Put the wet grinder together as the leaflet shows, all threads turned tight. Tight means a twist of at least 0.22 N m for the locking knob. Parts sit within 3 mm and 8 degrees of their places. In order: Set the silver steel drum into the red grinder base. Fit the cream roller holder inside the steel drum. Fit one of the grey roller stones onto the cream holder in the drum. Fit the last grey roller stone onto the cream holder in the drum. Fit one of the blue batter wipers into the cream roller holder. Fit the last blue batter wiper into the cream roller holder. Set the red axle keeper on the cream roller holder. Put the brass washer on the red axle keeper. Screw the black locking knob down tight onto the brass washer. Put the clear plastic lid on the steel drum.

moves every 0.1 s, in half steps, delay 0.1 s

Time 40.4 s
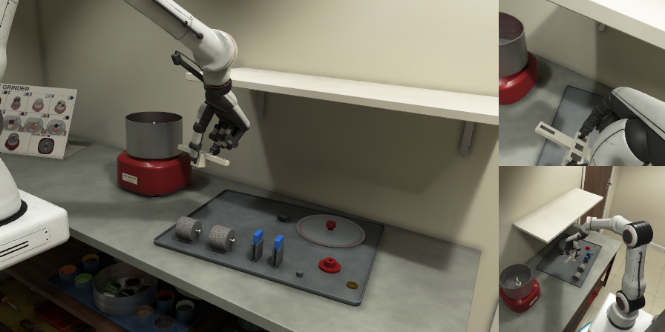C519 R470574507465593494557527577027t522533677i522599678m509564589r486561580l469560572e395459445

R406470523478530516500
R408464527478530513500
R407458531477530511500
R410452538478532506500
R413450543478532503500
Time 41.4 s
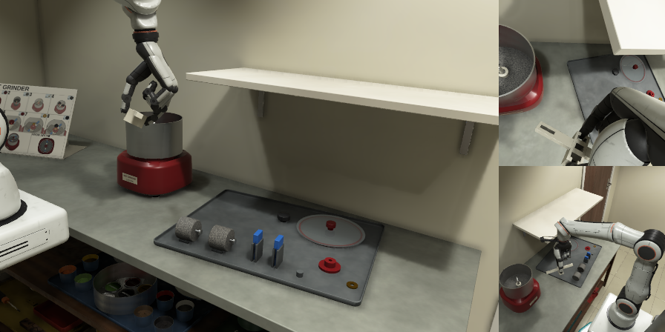C519 R424552528451586490585550516027t522533677i522599678m509564589r486561580l469560572e373455440

R449470572488534486500
R458478576492532484500
R468486581495532484500
R480498585499532482500
R490510587503532480500
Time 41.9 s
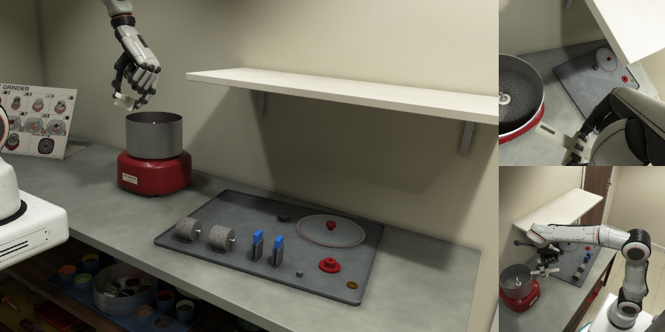C519 R413547549463593497592536484027t522533677i522599678m509564589r486561580l469560572e375456452

R502522588507530478500
R512532588509528477500
R519540589511526476500
R523544587513526475500
R524546585515524474500
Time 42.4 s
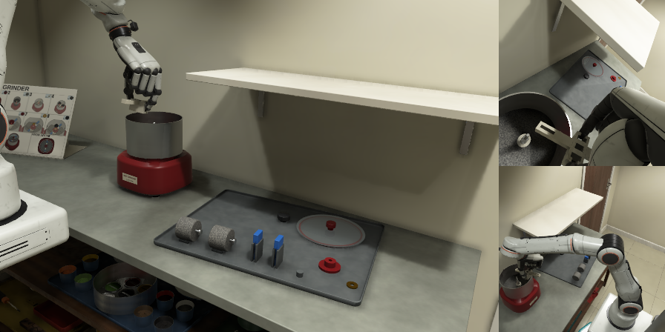C519 R417555575486599509590517460027t522533677i522599678m509564589r486561580l469560572e376465475

R525542581513522475500
R520534564513518480500
R515524544511514486500
R509508519
R505500504
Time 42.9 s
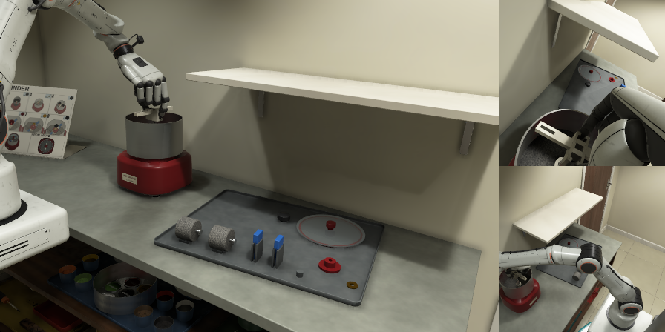C519 R423565593507598519583505445027t522533677i522599678m509564589r486561580l469560572e375478494

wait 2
R500498497
hold
R501498496
R504498495
hold
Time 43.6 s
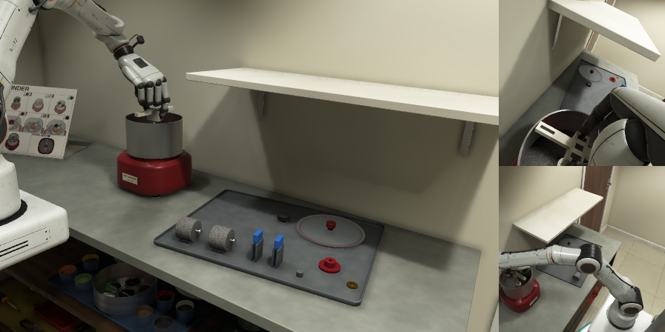C519 R423565593506598520584505446027t522533677i522599678m509564589r486561580l469560572e376478494

R501496496
hold
hold
R500500497
R497502498
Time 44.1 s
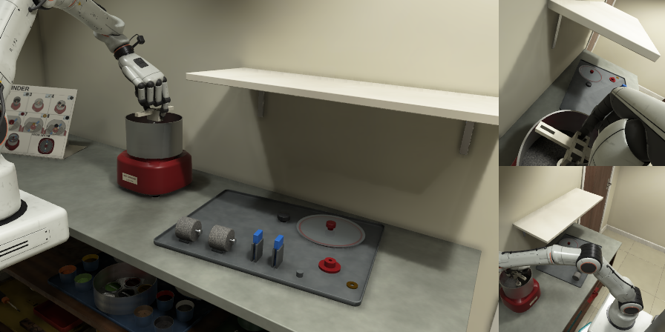C519 R423565593506598520584505446027t522533677i522599678m509564589r486561580l469560572e376478494

R495506496500500503500
R495508496
R500508497
R501508496
R501508496
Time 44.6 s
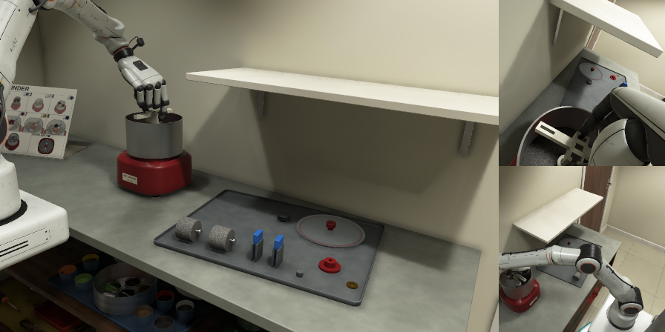C519 R422567593505598520584507446027t522533677i522599678m509564589r486561580l469560572e376478494

R502508497
R501508498
R500508497
R500508497
R501508496
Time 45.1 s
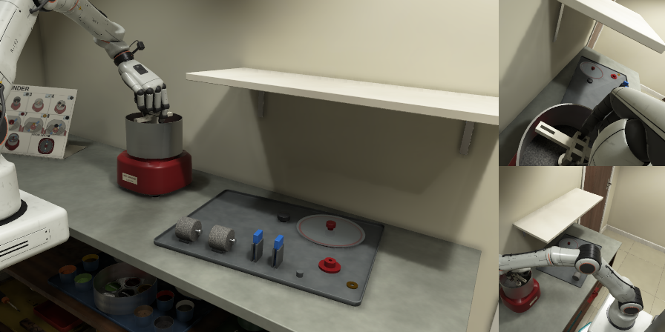C519 R422570593505598520584506446027t522533677i522599678m509564589r486561580l469560572e376479495

R502508497
R502508497
R500508497
R500508497
R500508497
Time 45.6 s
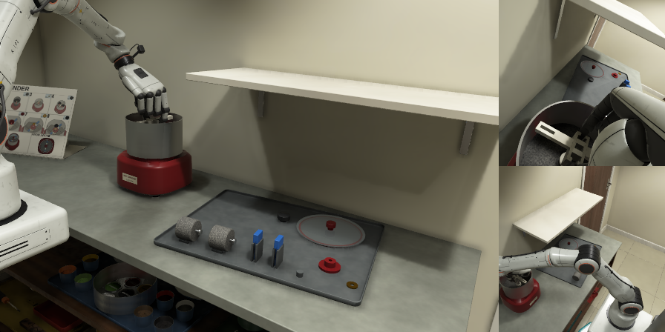C519 R422573593505598520584507446027t522533677i522599678m509564589r486561580l469560572e376479495

R501508496
R501508496
R502508497
R501508498
R500508497
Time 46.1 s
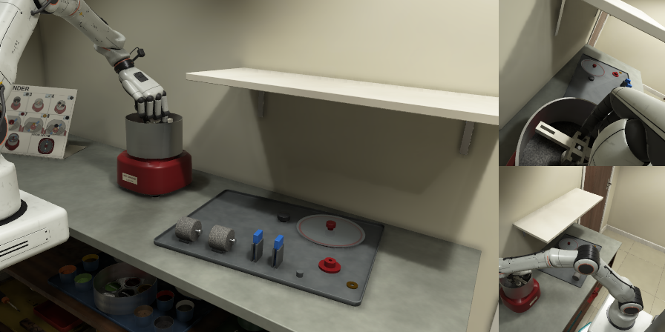C519 R423576593505598520584507446027t522533677i522599678m509564589r486561580l469560572e376480496

R501508496
R502510497
R501510498
R500508497
R501506496
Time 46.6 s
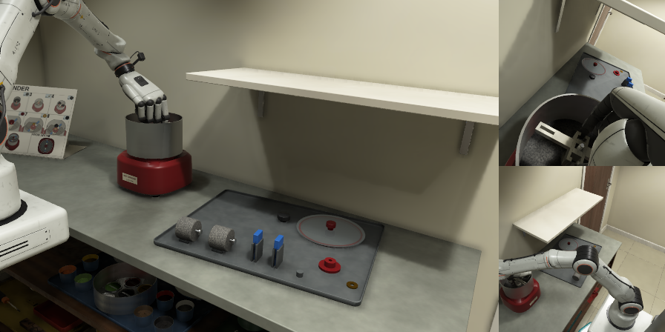C519 R423579593505598520584507446027t522533677i522599678m509564589r486561580l469560572e376481497

R501508496
R502510497
R501508498
R502508497
R501508496
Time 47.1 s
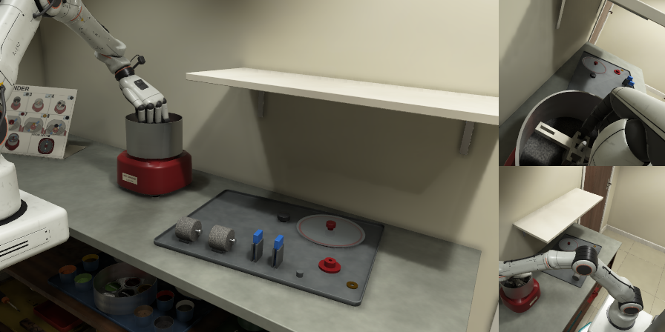C519 R423582593505598520584507446027t522533677i522598678m509564589r486561580l469560572e376482498

R501508496
R500508497t500515497
R501506498
R501504496
R501500496
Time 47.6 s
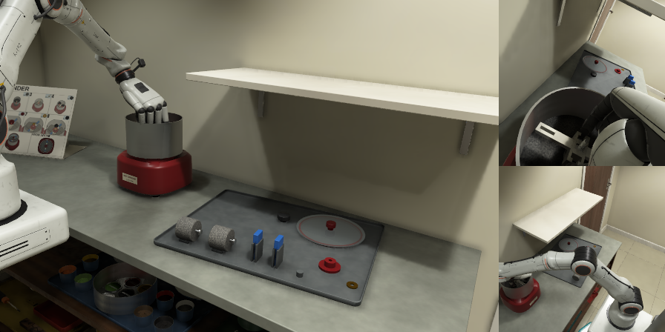C519 R423585593505598519584506446027t521533677i522598678m509564589r486561580l469560572e376483499

R501498496
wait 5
Rt501510498i501491498
Rt500502500i500498500
Rt500499500i500501500
Rt500499500i500501500
Rt500498500i500502500
Rt500498500i500502500
Rt500494500i500507500m500499504r500499502l500499502
Rm500499508r500499505l501497508
Rt501497500m500499508r500498505l500497507
Rm500500509r500498509l501497512
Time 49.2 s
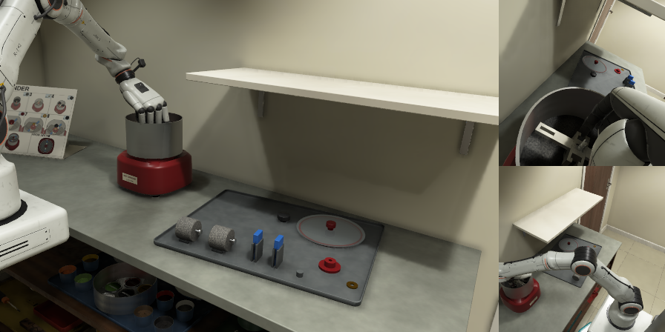C519 R423585593505598519584506445038t521526677i522606678m509563593r486560582l469558575e376483499

R501492496m500499508l501498511
R501468496m500499507r500499507
R500440493l500501506
R499410494l500501503
R498400489500502500500l500501498
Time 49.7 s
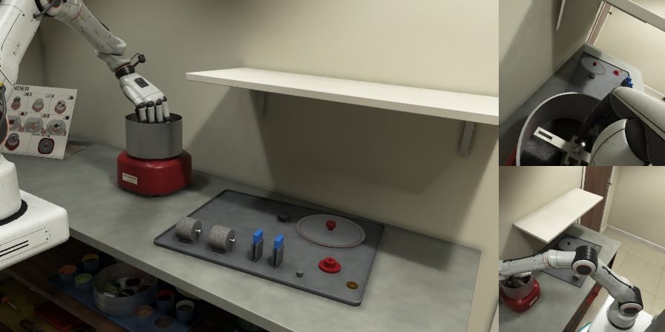C519 R423578593505598519583506445038t522525677i522608678m509562605r486558593l470555589e376481497

R494412461496510502500l500501496
R491438428492520504500
R487468406489526504500l500500498
R486492395485528506500
R485504389485530506500
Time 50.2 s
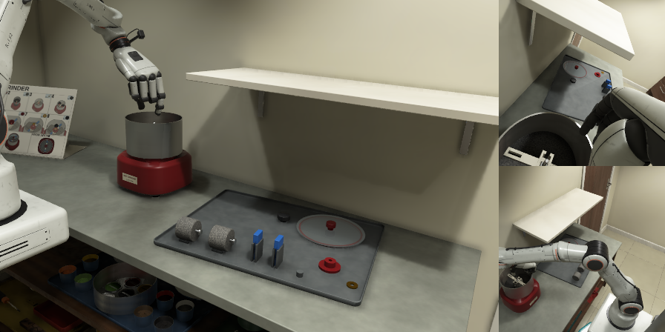C519 R421560580505599515576506435038t522525677i522608678m509562605r486557593l470556586e375472487

R488508389485530506500
R491514391487530508500
R495520392487530510500
R499528390487528510500
R501534391490528510500
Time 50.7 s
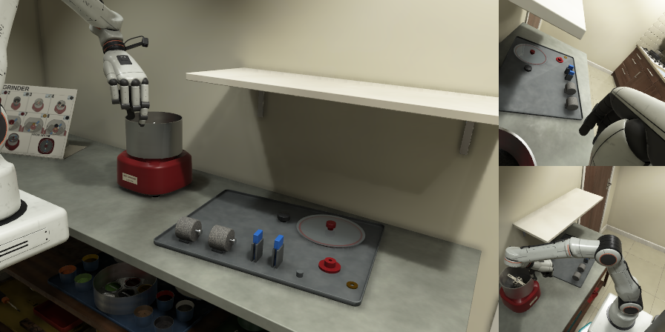C519 R417563550501600504556503417038t522525677i522608678m509562605r486557593l469556585e376465476

R504540394492528511500
R506544395492526511500
R507546396492526511500
R512546397493526512500
R518548399495526514500
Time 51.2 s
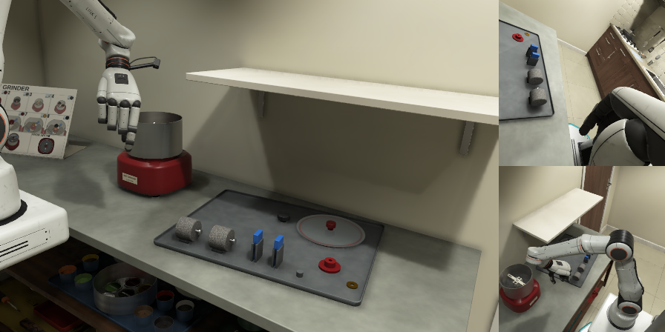C519 R418574522491600499533502406038t522525677i522608678m509562605r486557593l469556585e379461465

R524550401495526514500
R530552405496528515500
R538552409496528515500
R544554411496528515500
R552554416498530516500
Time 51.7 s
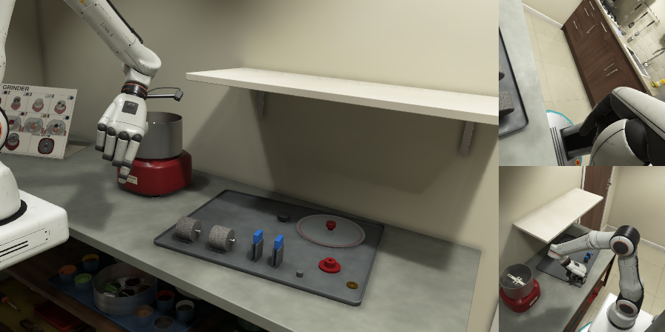C519 R424588496477597500508502400038t522525677i522608678m509562605r486557593l469556585e386460460

R561556421500530517500
R573552432501530516500
R586544447501530516500
R599536464503530517500
R606526484503528517500
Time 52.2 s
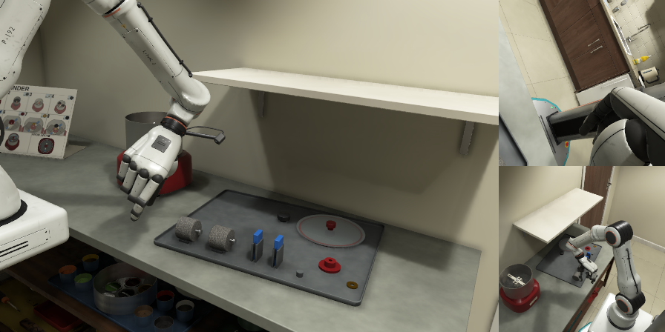C519 R441602478462592510479502402038t522525677i522608678m509562605r486557593l470556585e407468462

R609520501504526515500
R610512512503524512500
R609508518504522511500
R599504521506520509500
R590504519506520509500
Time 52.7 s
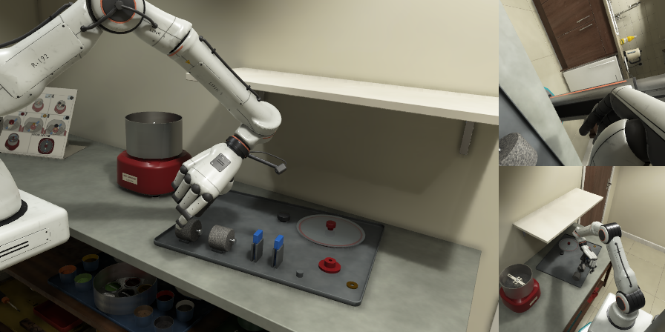C519 R470606478452585523456500410038t522525677i522608678m509562605r486557593l470556585e434490462

R573502516505516506500
R553502512504512505500
R527498510
R508498506
hold
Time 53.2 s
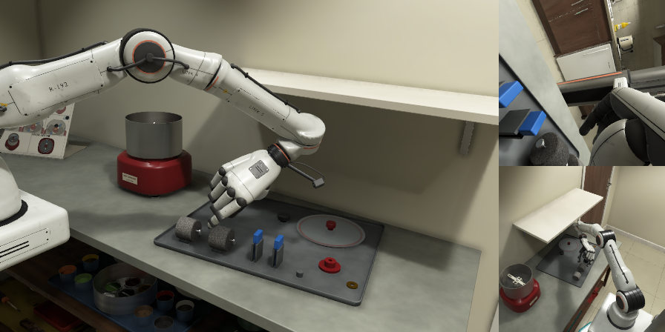C519 R488608482449580532444498417038t522525677i522608678m509562605r486557593l470556585e446510461

hold
hold
hold
R496496502
R495496504
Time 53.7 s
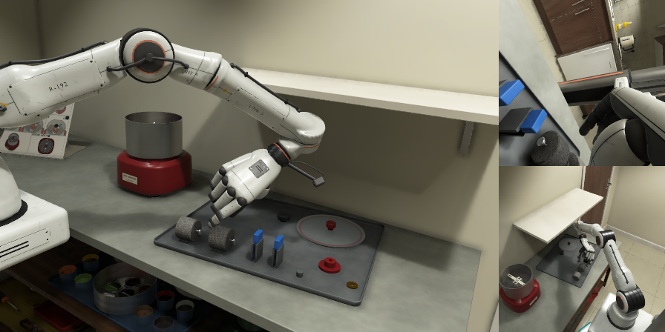C519 R488607482450580532445499417038t522525677i522608678m509562605r486557593l470556585e446509461

hold
hold
hold
R500514503t500496500i500504500
R501532508502500501500t500494500i500506500
R500540507i500506500
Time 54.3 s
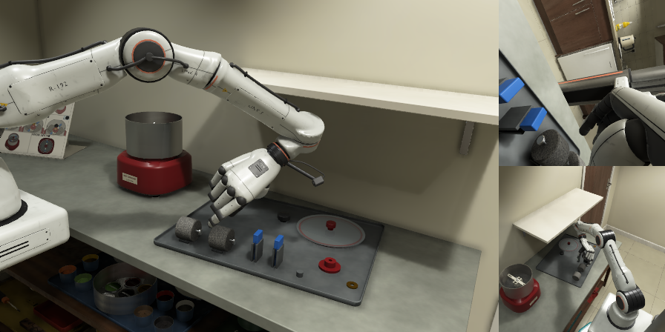C519 R488608483450580532445499417039t522525677i522608678m509562605r486557593l470556585e446510462

R499538504
R500532503
R499530502
R498528499500498500500
R498524499
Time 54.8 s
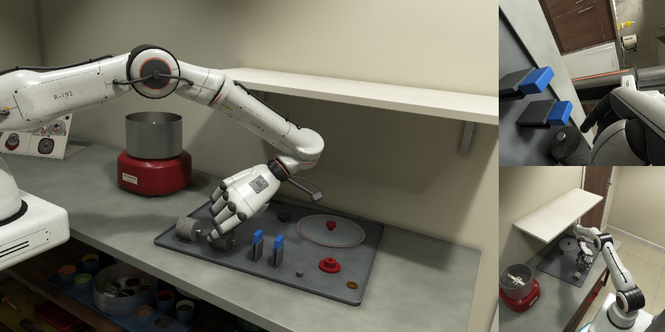C519 R488619484449580532445498417047t522520677i522614678m509562605r486557593l470556585e449518463

R498516499
hold
hold
hold
hold
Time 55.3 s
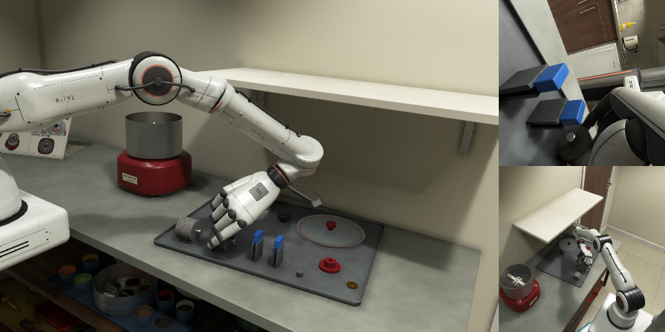C519 R488622484449580532445498416047t522520677i522614678m509562605r486557593l470556585e449521463

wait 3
Rt500508500i500494500
Rt500514500i500489500
Ri500488500
Rt500504500i500501500
Rt500503499i501496499l501500499
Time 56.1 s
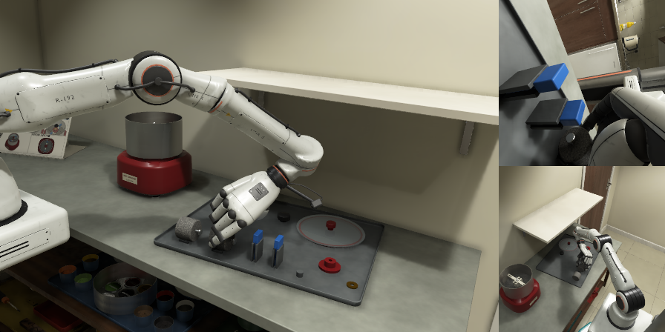C519 R488622484449580532445498416034t522529677i521607678m509562605r486557593l470556585e449521463

Rt500509498i501489498m500500496r500500497l501500496
Rt501515497i502481497r500500496
Rt501516497m500500495r500500496l501500496
Rt501518497i502482497m500500495r500500496l501501496
Ri501482497r499500496
R497486498m500500496r499501496l500501497
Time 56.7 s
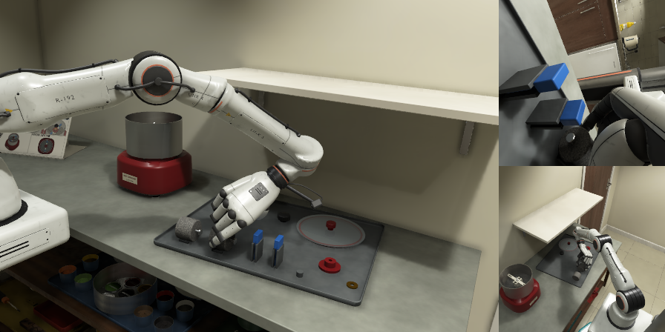C519 R488622484449580532445498416033t522530677i522606678m509562599r486557589l470556580e449521463

R494462498m500500496r500501496l500501497
R480442497501502496500
R456434495502504494500t500518496m500500496r500501496l500501497
R435434494503506492500m500501496l500501497
R422438492503506490500
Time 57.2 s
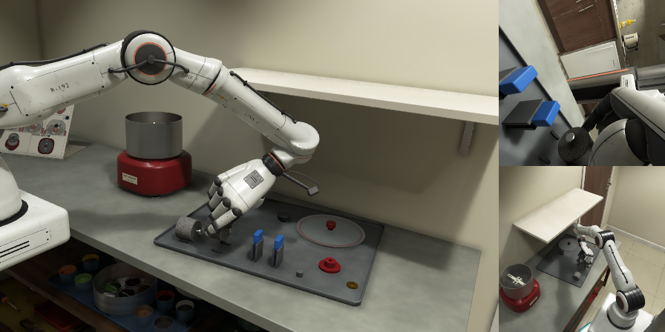C519 R484613484451581534444501417033t523529677i521605678m509562593r486558583l470558575e445507462

R414442491503506490500m500502498r499502498l500501498
R408444494502506491500
R404444499500506493500
R402446505500504493500
R401448509501502496500
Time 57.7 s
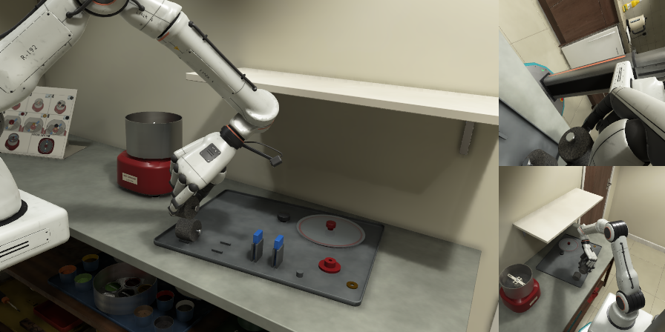C519 R462599483463584539439510421034t523530677i521606678m509564590r486560580l469559572e424478456

R402450515500502497500
R403452520
R403452523500500500500t498517497m500500499r500501499
R405454527500500500500
R406454530500500500500
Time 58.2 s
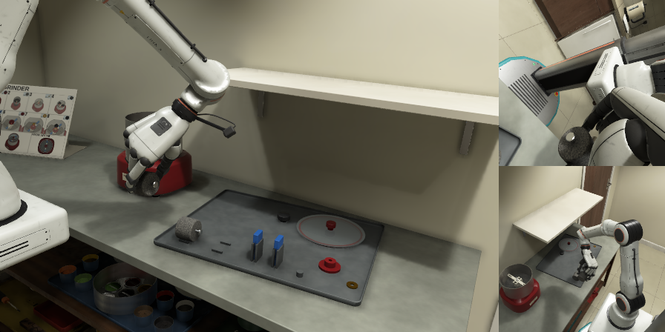C519 R436586488468586540438513423034t523530677i521606678m509564589r486560580l469559572e400462451

R406456533500498500500
R409456539
R414456546
R419458552500500503500
R422458559
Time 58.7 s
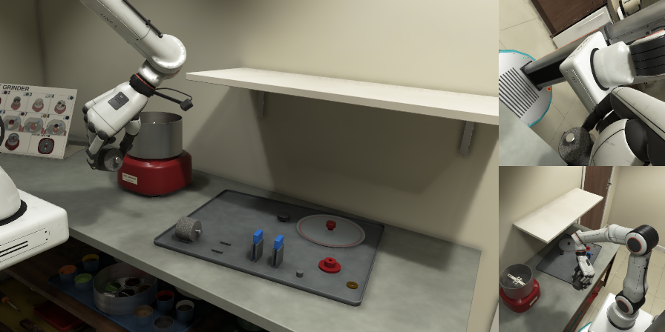C519 R412575498471587540438514423034t521530677i521606678m509564589r486561579l469559572e381456445

R426460567
R434462573
R439462579
R444464586504498505500
R458468591
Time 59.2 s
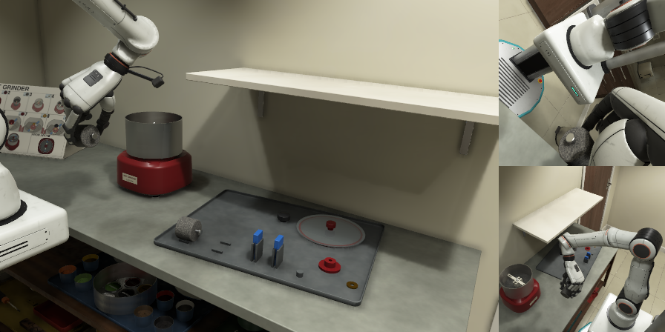C519 R392566516471587539438514423034t521530677i521606678m509564589r486561579l469559572e375455444

R470472597505500506500
R486478599505500506500
R501484603505502506500
R518490603505502506500
R531494603508502506500t501517497
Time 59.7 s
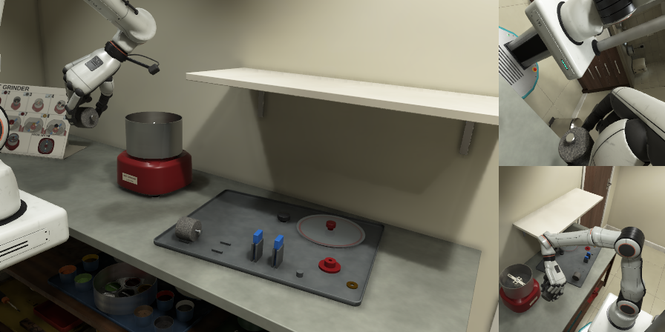C519 R385560542467586540438512423034t521530677i521606678m509564589r486561579l469559572e381459459

R542498598508502506500
R547500595508502506500
R550502594508502506500
R550502594506502505500
R550500594508504503500
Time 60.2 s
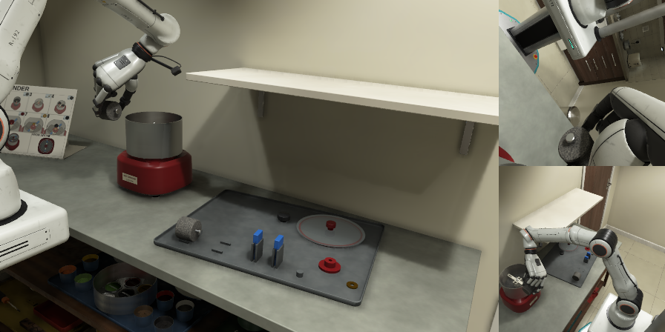C519 R394560567463583543436511424034t522530677i521606678m509564589r486561579l469559572e392471481

R548502593508504503500
R544502582508502503500
R539504571508502503500
R533508559508502503500
R527526547
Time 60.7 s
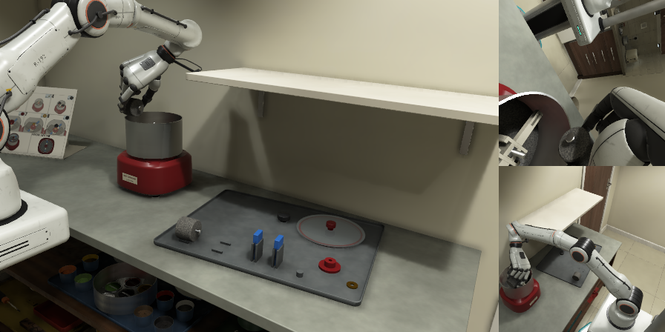C519 R407561592460580545435511425034t522530677i521606678m509564589r486561579l469559572e402494499

R519544534504502501500
R511554518
R505554504
R502550497
R502538497
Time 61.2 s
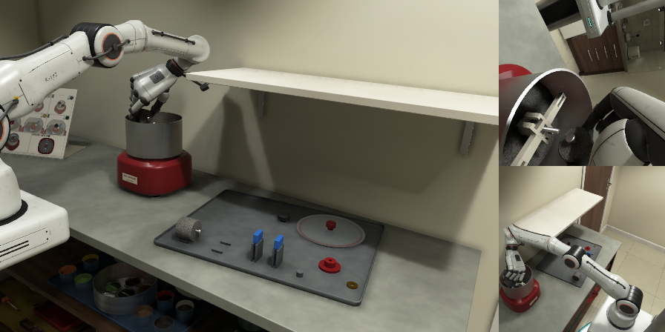C519 R411573600460579547434511425034t522530677i521606678m509564589r486561579l469559572e407509506

R502518497
hold
hold
hold
hold
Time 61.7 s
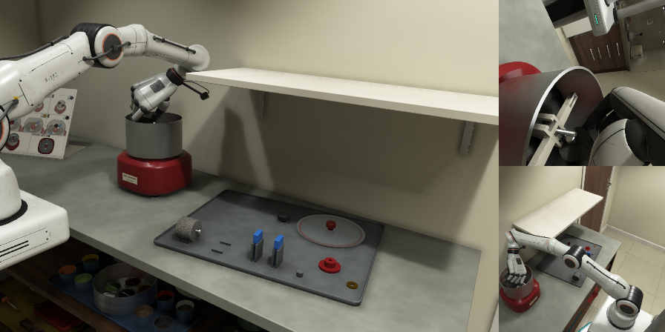C519 R411579600460578548434512426034t522530677i521606678m509564589r486561579l469559572e407509506

R501496496
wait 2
R501496496
R504498495502500501500t499514497i502485497
R508498496t499512498i502487498
R509500494t499511498i502488498
R508502496502498501500t499511498i501489498
R505504496t499510498
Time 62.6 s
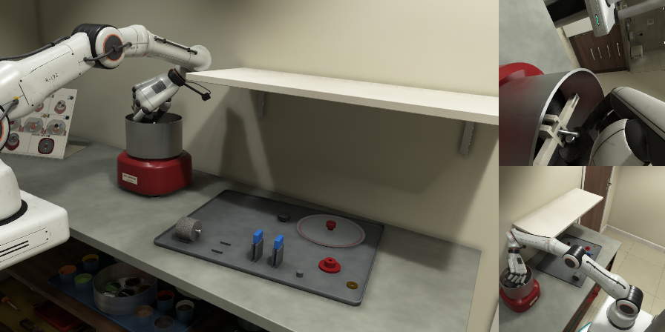C519 R413579600460578548434512426034t522529677i522606678m509564589r486561579l469559572e408509506

R502506497i500490498
R501508496t499509499
R501508496
R501508496i501491499
R501494496
